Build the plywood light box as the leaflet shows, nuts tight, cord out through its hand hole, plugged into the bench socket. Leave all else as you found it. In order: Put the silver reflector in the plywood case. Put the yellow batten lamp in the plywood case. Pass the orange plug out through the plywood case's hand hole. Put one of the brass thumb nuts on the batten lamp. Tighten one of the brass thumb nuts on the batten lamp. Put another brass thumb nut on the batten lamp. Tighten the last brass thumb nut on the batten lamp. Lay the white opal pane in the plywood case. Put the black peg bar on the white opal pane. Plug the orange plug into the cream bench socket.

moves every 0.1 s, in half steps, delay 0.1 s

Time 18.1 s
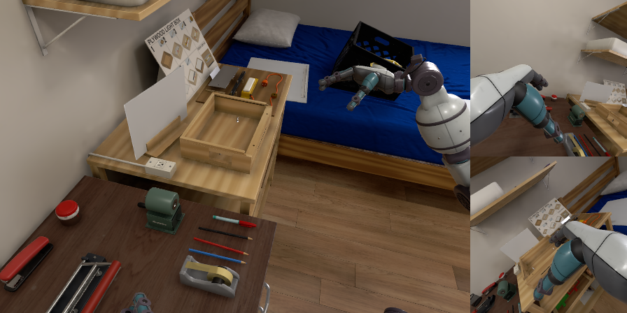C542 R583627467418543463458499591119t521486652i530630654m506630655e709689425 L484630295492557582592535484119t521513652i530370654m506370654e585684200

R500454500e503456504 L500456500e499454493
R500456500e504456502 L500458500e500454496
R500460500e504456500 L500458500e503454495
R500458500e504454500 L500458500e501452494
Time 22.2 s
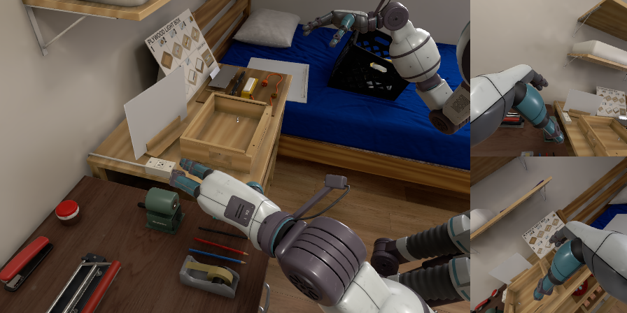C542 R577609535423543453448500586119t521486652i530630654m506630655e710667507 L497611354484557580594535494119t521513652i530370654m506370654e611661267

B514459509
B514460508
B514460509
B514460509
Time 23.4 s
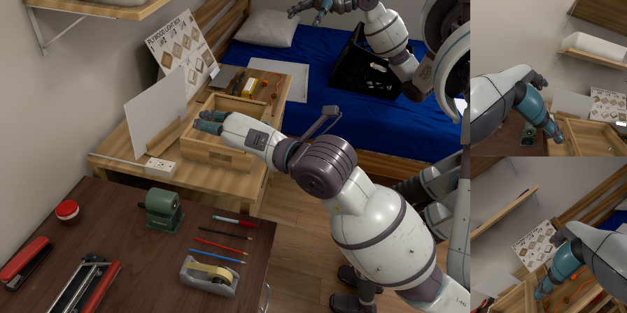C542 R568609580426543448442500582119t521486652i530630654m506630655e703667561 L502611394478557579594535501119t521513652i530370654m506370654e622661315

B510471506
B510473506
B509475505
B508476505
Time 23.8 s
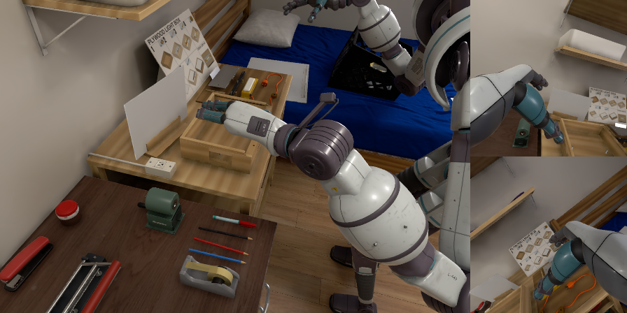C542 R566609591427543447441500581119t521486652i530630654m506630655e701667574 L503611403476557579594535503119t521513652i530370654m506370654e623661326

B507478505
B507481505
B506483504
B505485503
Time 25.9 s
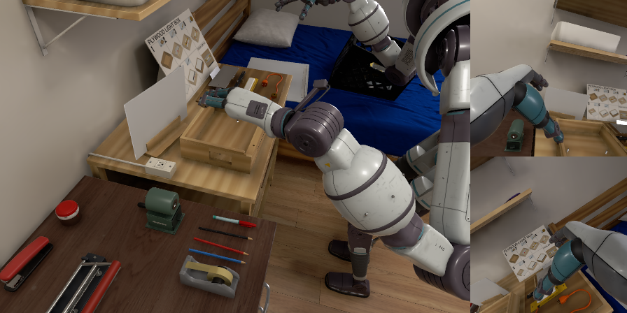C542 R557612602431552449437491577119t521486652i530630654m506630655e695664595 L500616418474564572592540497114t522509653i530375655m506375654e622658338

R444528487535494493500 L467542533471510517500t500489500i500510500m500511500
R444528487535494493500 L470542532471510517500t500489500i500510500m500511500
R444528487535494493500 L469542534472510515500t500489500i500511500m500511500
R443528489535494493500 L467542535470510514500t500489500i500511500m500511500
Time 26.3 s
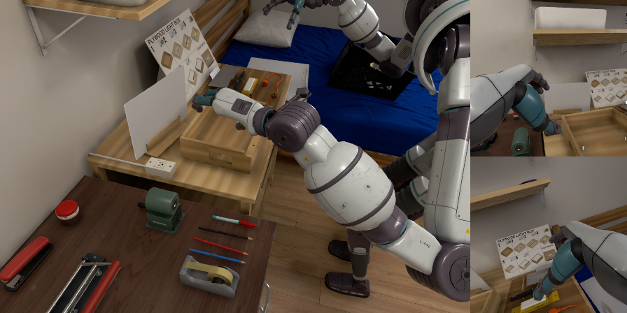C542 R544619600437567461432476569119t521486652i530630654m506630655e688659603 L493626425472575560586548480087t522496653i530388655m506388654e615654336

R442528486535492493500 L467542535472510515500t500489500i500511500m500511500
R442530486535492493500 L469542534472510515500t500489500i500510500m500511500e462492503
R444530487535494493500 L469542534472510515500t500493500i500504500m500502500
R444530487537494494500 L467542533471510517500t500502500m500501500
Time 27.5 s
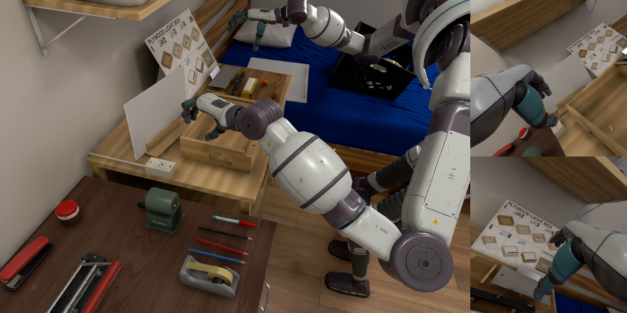C542 R509639594453587514417451527119t521486652i530630654m506630655e657653611 L479645438461587530569550447054t522479653i530405655m506405654e598650337

Lm500499500
hold
R500500500
hold
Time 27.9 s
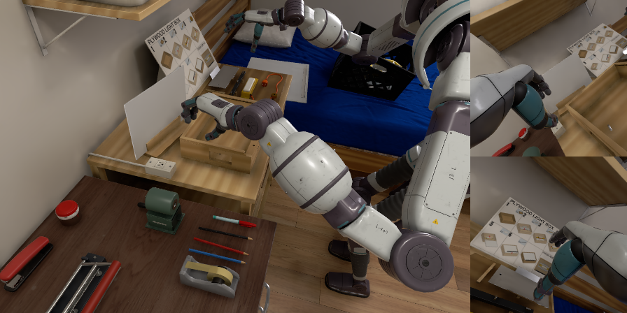C542 R509639594452587515417450526119t521486652i530630654m506630655e657653611 L479645438461587530569550447055t521480653i530404654m506404654e598650338

hold
R497502501
L500500500
R500500500
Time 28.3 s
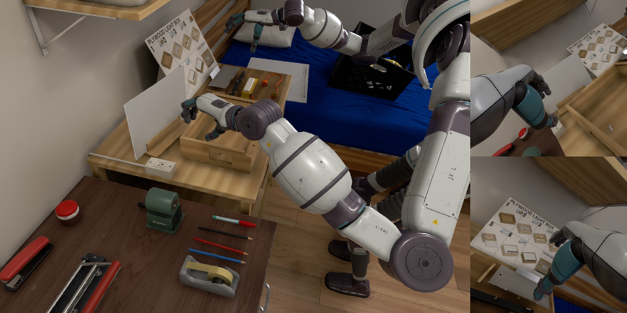C542 R508640594452587515417450526119t521486652i530630654m506630655e657653611 L479645438461587530569550448055t521480653i530404654m506404654e598650338

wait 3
Ri501500500
Ri502500500m502500500
Ri503500500m503500500
hold
hold
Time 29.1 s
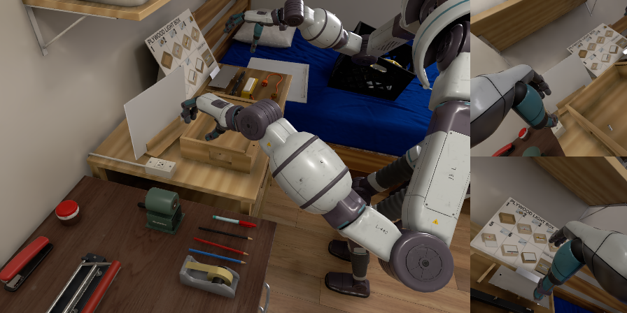C542 R509640594452587515417450526119t521486652i532629654m508630655e657653611 L479645438461587530569550448055t521480653i530404654m506404654e598650338

hold
Ri501500500
hold
R496510503497500492500
R492526507492498480500
R486538511489498469500
R485542512488496467500
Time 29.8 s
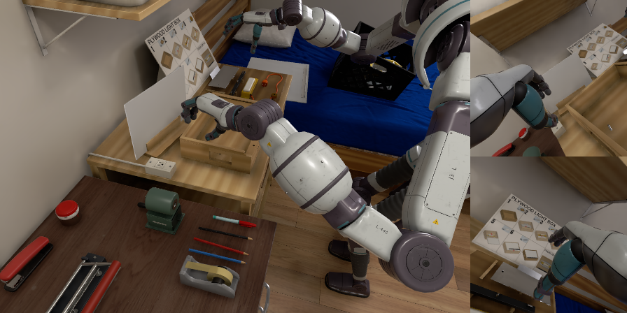C542 R508644595461591511413459527119t521486652i534629654m509630655e652650613 L479645438461587530569550448055t521480653i530404654m506404654e598650338

R485542512488496467500
R486542511488498467500
R486540511488498467500
R486542511488496467500
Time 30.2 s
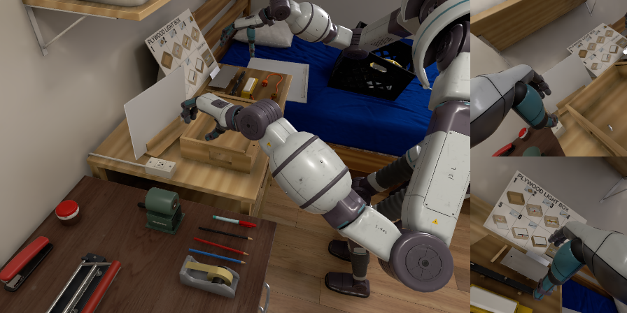C542 R506654597485599502405485528119t521486652i534629654m509630655e641646614 L479645438461587530569550448055t521480653i530404654m506404654e598650338

R485542512488496467500
R486544511488498467500
R486544509489498469500
R487548507491498478500
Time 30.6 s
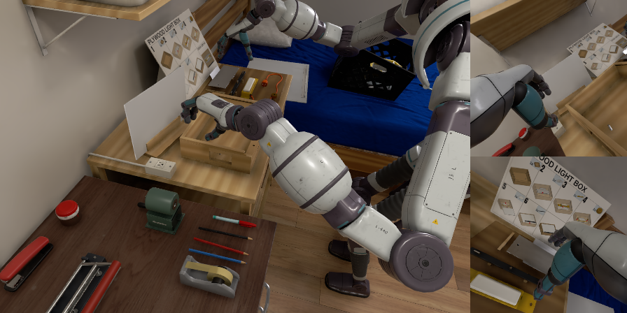C542 R504663599510599493404511525119t521486652i534629654m509630655e629643612 L479645438461587530569550448055t521480653i530404654m506404654e598650338

R489554503496498487500
R493560501499500493500
R490552502
R483536503
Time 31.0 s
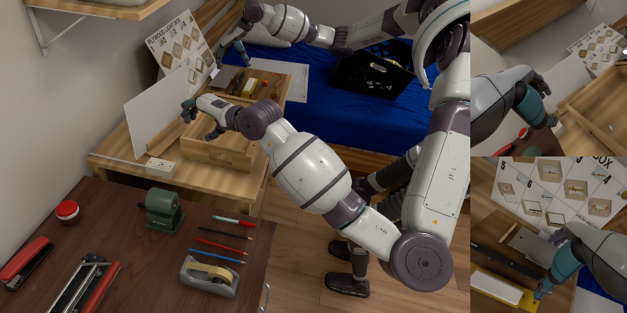C542 R502675599520597489405522524119t521486652i534629654m509630655e626645609 L479645438461587530569550448055t521480653i530404654m506404654e598650338

R475520505
R470508507
R474492507
R488472505
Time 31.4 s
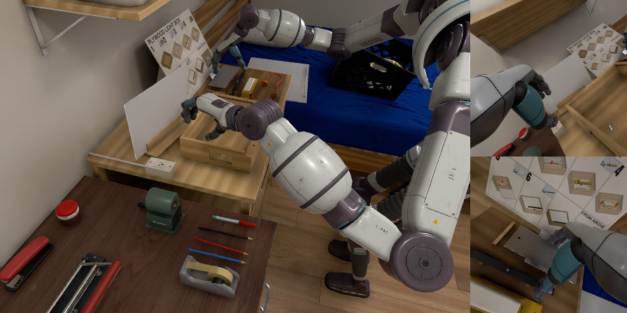C542 R497678601519598489405521524119t521486652i534629654m509630655e621645607 L479645438461587530569550448055t521480653i530404654m506404654e598650338

R495470506501500507500
R489484508503500515500
R482506509506502523500
R475518510508502529500
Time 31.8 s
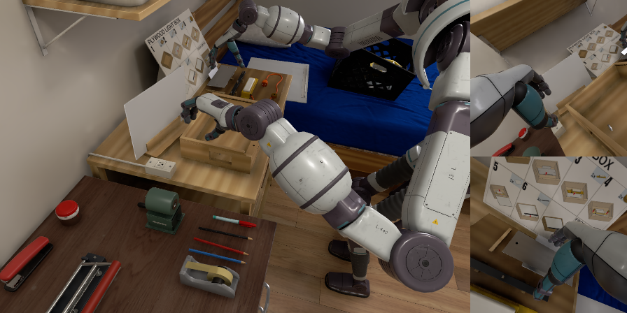C542 R494674602512599491404514525119t521486652i534629654m509630655e624646608 L479645438461587531569550448055t521480653i530404654m506404654e598650338

R478520509506502523500
R489510503503502513500
R497502501
hold
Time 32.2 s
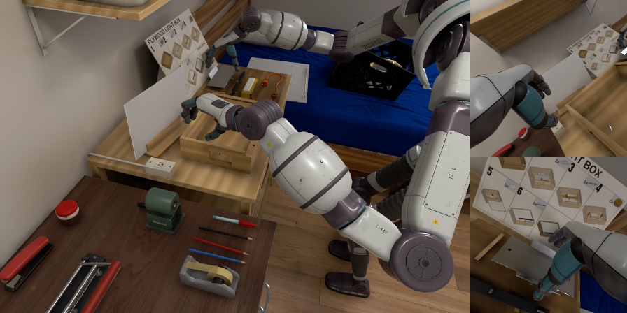C542 R490677604499600494403500526119t521486652i534629654m509630655e627649607 L479645438461587531569550448055t521480653i530404654m506404654e598650338

R500502500
hold
hold
R503500499
hold
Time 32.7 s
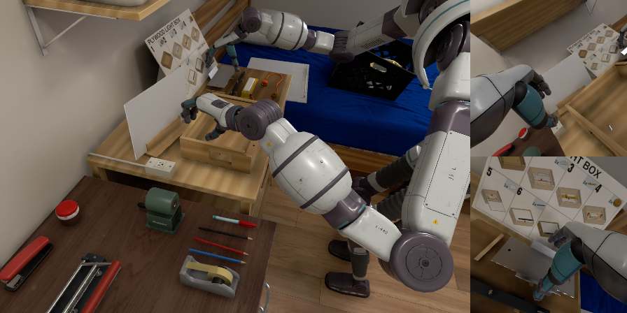C542 R490677604499600494404500526119t521486652i534629654m509630655e627649607 L479645438461587530569550448055t521480653i530404654m506404654e598650338

hold
hold
R498514499500498500500
R498526499500496500500
R498534499500494500500
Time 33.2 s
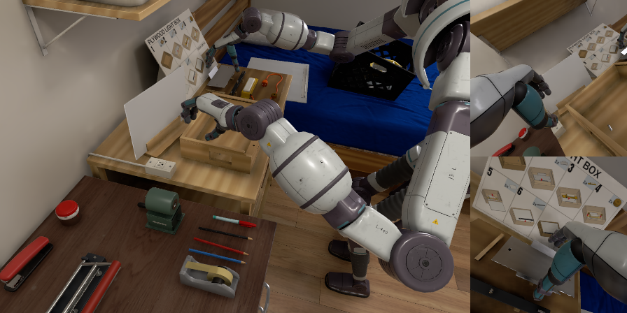C542 R490679603499600494403500525119t521486652i534629654m509630655e628649606 L479645438461587530569550448055t521480653i530404654m506404654e598650338

R498528499
R500518500500498500500
hold
hold
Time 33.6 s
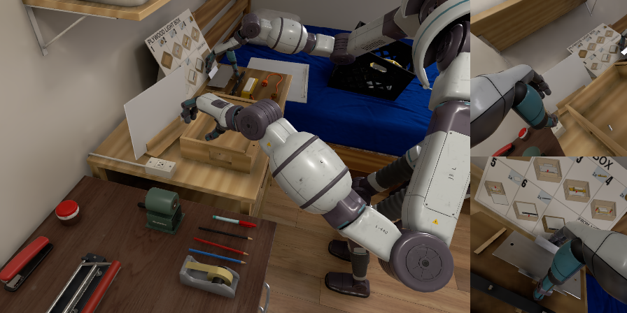C542 R490684603499600494403500523119t521486652i534629654m509629655e628650606 L479645438461587530569550448055t521480653i530404654m506404654e598650338

Rt500501501i500496501m500499500
Rt500505501i500492501m500495500
Rt500508502i500489501m500492500
Rt500511501i500489500m500489500
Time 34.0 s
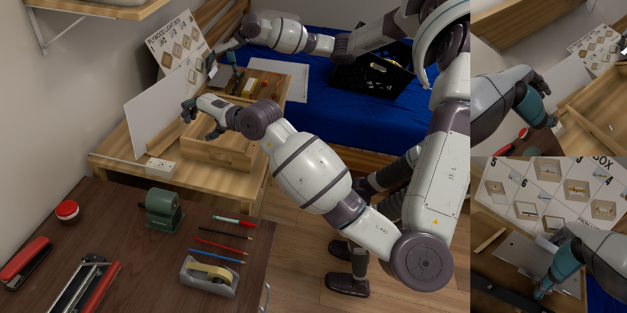C542 R490684603499600494403500523115t521488652i534622655m509625655e628650606 L479645438461587530569550448055t521480653i530404654m506404654e598650338

Rt500501501i500502500m500489500
Rm500489500
Rt500502502i499496501m500501500
Rt499510502i499490501m500499500
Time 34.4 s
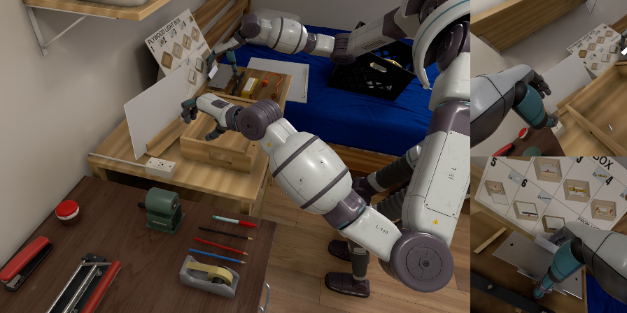C542 R490684603499600494403500523110t522488653i534623655m509616655e628650606 L479645438461587530569550448055t521480653i530404654m506404654e598650338

R500500500t499519504i499487501m500496500
Rt501524505i500489501m500491500
hold
Ri500489501
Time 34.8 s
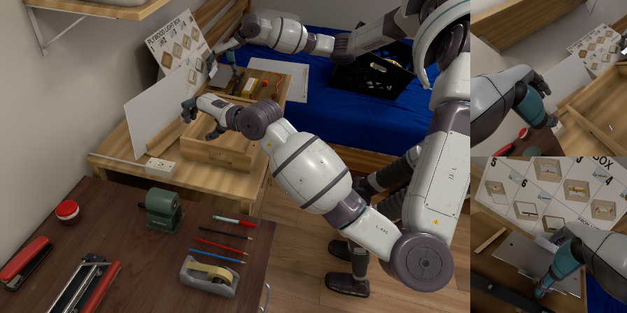C542 R490684603499600494403501523106t520491653i534619655m509616655e628650606 L479645438461587531569550448055t521480653i530404654m506404654e598650338

R500500500t501521504
R500490500
R498478499
R500462496502500501500e496484512
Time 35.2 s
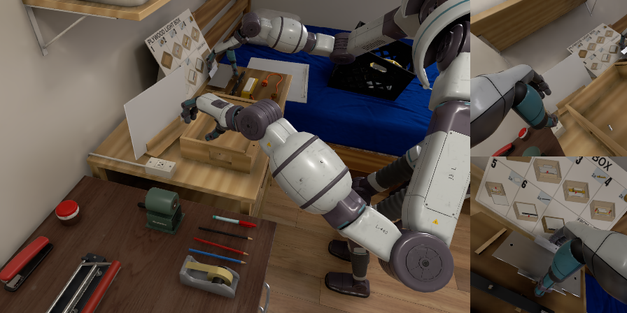C542 R490681603499600494403500523102t521494654i534617654m509615655e628650606 L479645438461587530569550448055t521480653i530404654m506404654e598650338

R503450490504500500500
R503444486504502500500t501512500i499493500m500494499
R503440481505502498500t500508499i499494500m500495499
R504438484505500498500t500481496i500504499m500501500
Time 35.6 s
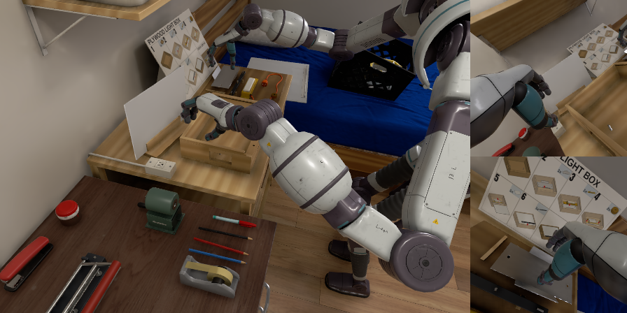C542 R490670601499600498403500524069t522516656i533605655m509606654e626646608 L479645438461587530569550448055t521480653i530404654m506404654e598650338

R503460490t499480497i501503499
Rt500486497
Rt500501499m500501500
Rt500508500
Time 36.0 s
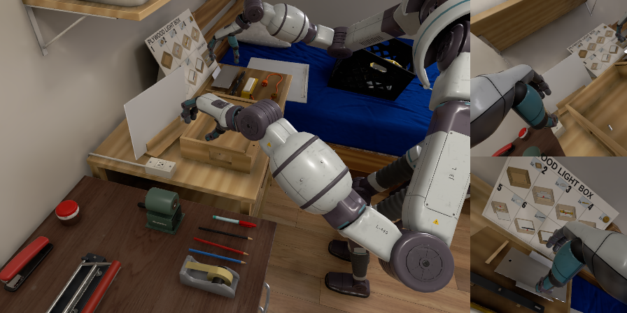C542 R491665600500600499403500523088t522499653i534608654m509609654e625644609 L479645438461587530569550448055t521480653i530404654m506404654e598650338

Rt500502500i500499500m500498500
Rt500509501i499495501m500494500
Rt500501500i500504500m500503500
R511502501497502496500t500497500i500508500m500509500
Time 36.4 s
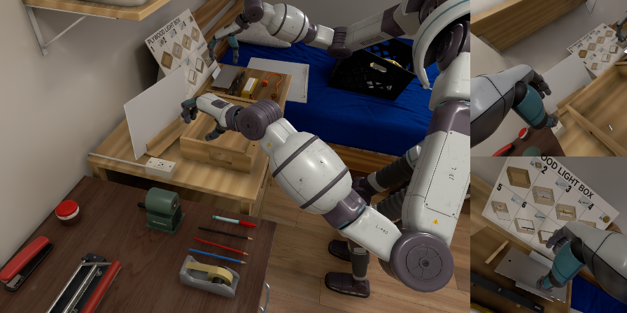C542 R491665600500600499403500523078t522507654i533606655m509605654e624644609 L479645438461587530569550448055t521480653i530404654m506404654e598650338

R523508503496502491500t500491499i500513499m500513500
R530510502493502487500t500489500i500512500m500512500
R532510503494502486500t500488500i500511500m500511500
R532510503494504486500t500489499i500506501m500511500
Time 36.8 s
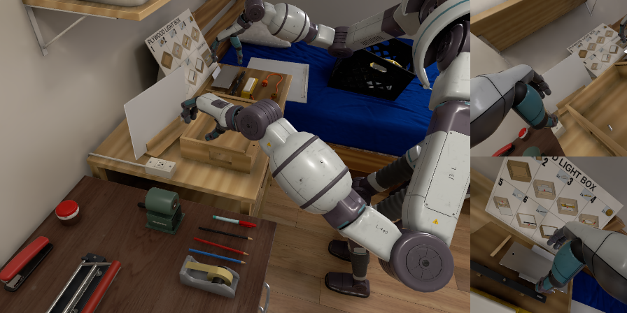C542 R497667600508600495403509525107t521494654i534622655m509621655e626644610 L479645438461587531569550448055t521480653i530404654m506404654e598650338

R532512503491504486500t500492498i500503500m500509500
R528514503493504487500i500505499
R523518503493502487500
R515526501496502491500
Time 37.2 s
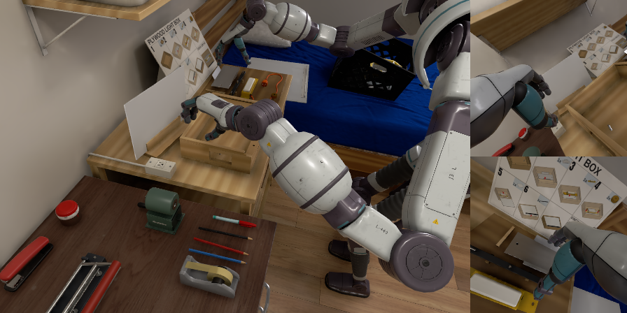C542 R503669600517598489405519527119t522487652i534629654m509630655e628644611 L479645438461587531569550448055t521480653i530404654m506404654e598650338

R506536501498500495500
R498540499
R489536499
R480524503
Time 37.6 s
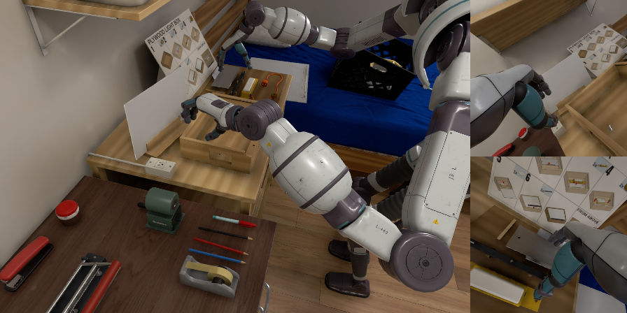C542 R504677600519597488406521526119t521486652i534630654m509630655e628646609 L479645438461587530569550448055t521480653i530404654m506404654e598650338

R474512507
R468502510
R466502509
R476488508
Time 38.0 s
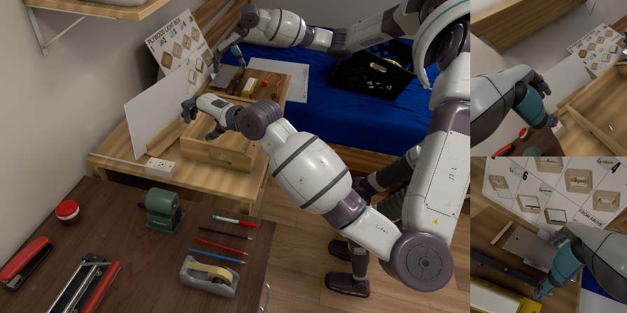C542 R497679602519597488406522526119t521486652i534630654m509630655e622645607 L479645438461587530569550448055t521480653i530404654m506404654e598650338

R491468504
R493470505503500511500
R487490507507500522500
R481512511508498529500
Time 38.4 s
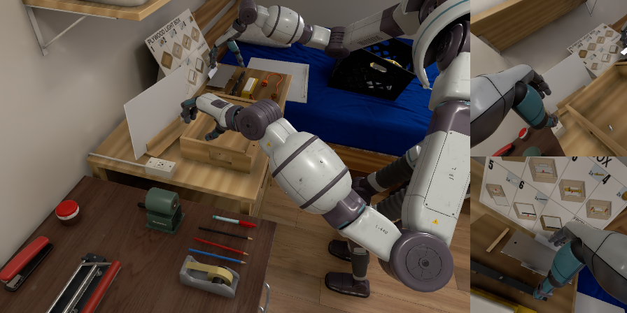C542 R494674603512599491405514527119t521486652i534630654m509630655e623645608 L479645438461587531569550448055t521480653i530404654m506404654e598650338

R477520511508496533500
R480518508505498525500
R492510503
hold
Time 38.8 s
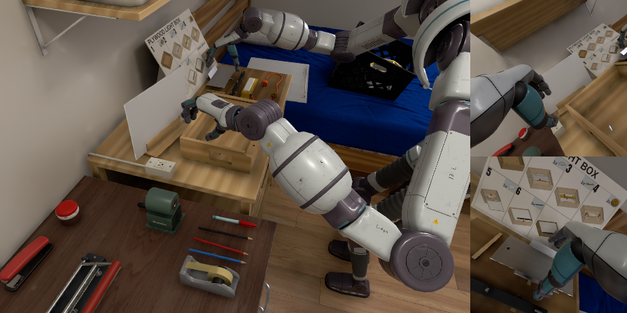C542 R490677605496600495403497525119t521486652i534630654m509630655e629649607 L479645438461587531569550448055t521480653i530404654m506404654e598650338

hold
hold
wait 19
R499514497500498500500
R497526496
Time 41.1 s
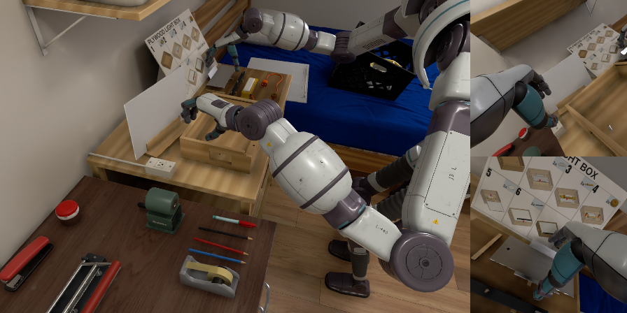C542 R490678605496600495403497525119t521486652i534630654m509630655e629649607 L479645438461587530569550448055t521480653i530404654m506404654e598650338

R498534495500498500500
R498530495500498500500
R499520497
hold
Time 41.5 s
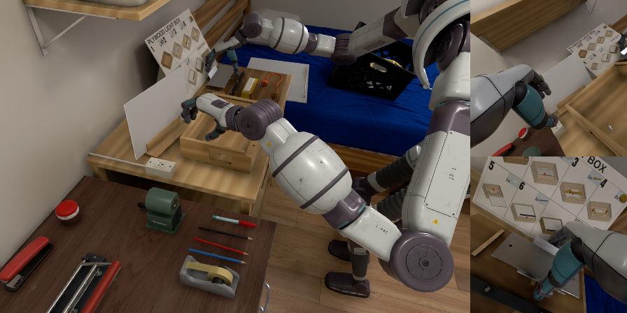C542 R489684604496600495403497524119t521486652i534630654m509630655e629651605 L479645438461587530569550448055t521480653i530404654m506404654e598650338

R500502500
Rt500508502i500498501m500499500
Rt500511502i500495501m500495500
Rt500514502i500492501m500492500
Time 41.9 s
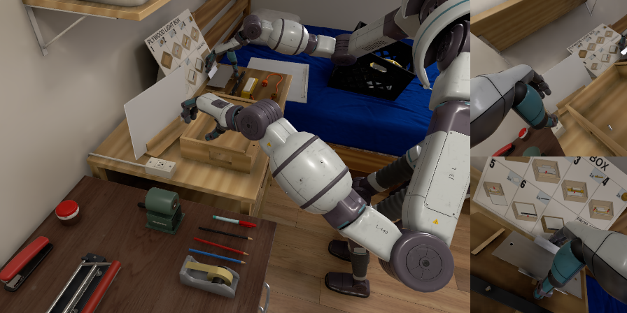C542 R489684604496600495403497524115t521492653i534627654m509628655e630651605 L479645438461587530569550448055t521480653i530404654m506404654e598650338

Rt500501501i500492501m500490500
Rt500498500i500501500m500489500
Rm500489500
Ri500499500m500501500
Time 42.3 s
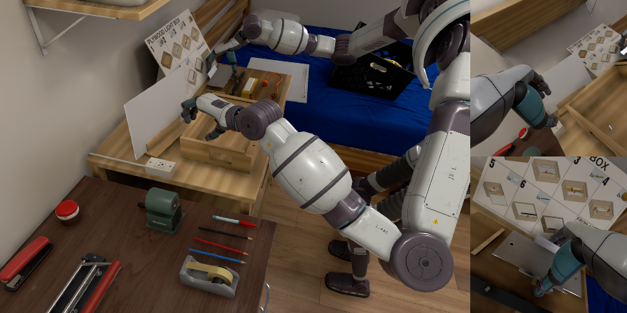C542 R489684604496600495403497524110t522491653i534626654m509617655e629651605 L479645438461587530569550448055t521480653i530404654m506404654e598650338

Rt500510502i500493501m500499500
Rt500519504i499489502m500497500
Rt500523504i499489502m500491500
Rt500521503
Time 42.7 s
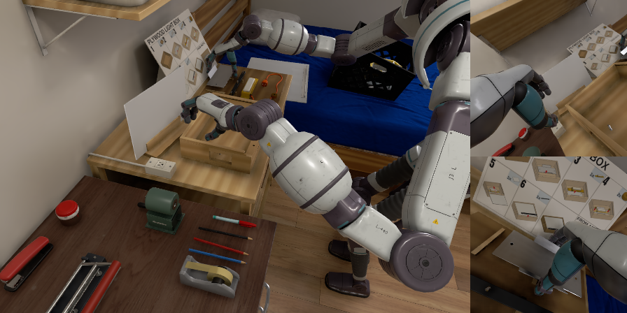C542 R489684604496600494403497524106t521494654i534623655m509618655e629651605 L479645438461587530569550448055t521480653i530404654m506404654e598650338

Ri499488502m500490500
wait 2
R500492500
R500482500
R499470497503500499500
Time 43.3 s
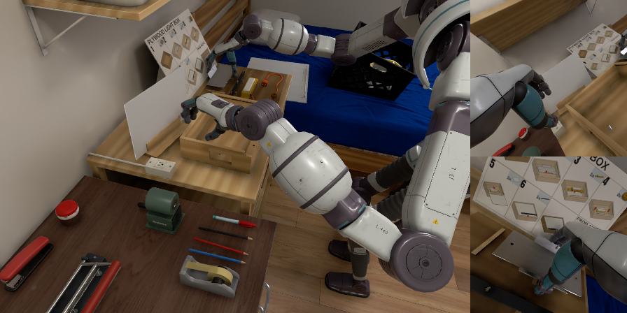C542 R489683604496600495403497524105t521495654i534623655m509617655e629651606 L479645438461587530569550448055t521480653i530404654m506404654e598650338

R501466494
R503460490504502497500
R501458489504502497500
R501456489504502497500e486482509
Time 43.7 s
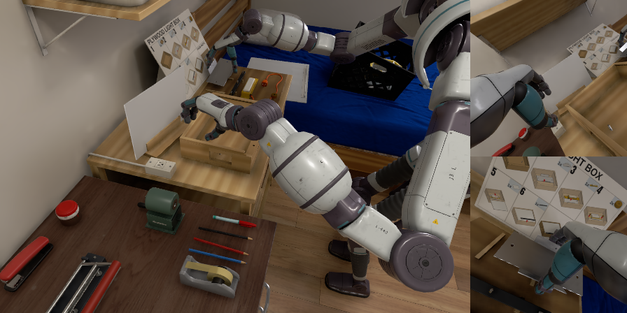C542 R490676603497600497403498524103t521495654i533622655m509616655e627649607 L479645438461587530569550448055t521480653i530404654m506404654e598650338

R501462489505502496500
R501474494
hold
R501500498500500500500
